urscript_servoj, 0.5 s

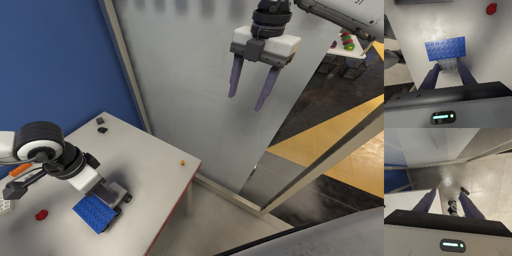R joints 105 51 -83 99 -77 106 -69, 450 -260 308, 0 0 -100, -87 -50 0, 76. L joints 100 48 -117 120 -93 70 24, 381 203 88, 0 0 -100, 72 69 0, 57. Torso joints 397. Base. Head -15 47. Camera 147 -21 566, 66 -18 -73, -26 -97 0
servoj([1.8331, 0.8892, -1.4561, 1.7332, -1.3496, 1.8547, -1.2077]) # right
rq_move(104) # right
servoj([1.7533, 0.8418, -2.0476, 2.0861, -1.6296, 1.2170, 0.4214]) # left
rq_move(142) # left
set_torso([0.397])
set_base([0.000, 0.000, 0.0000])
set_head([-0.2616, 0.8210])

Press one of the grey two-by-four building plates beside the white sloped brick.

servoj([1.7336, 0.8289, -2.0652, 2.0712, -1.6518, 1.1917, 0.4275]) # left
rq_move(162) # left
set_base([0.000, 0.000, 0.0003])
set_head([-0.2598, 0.8212])
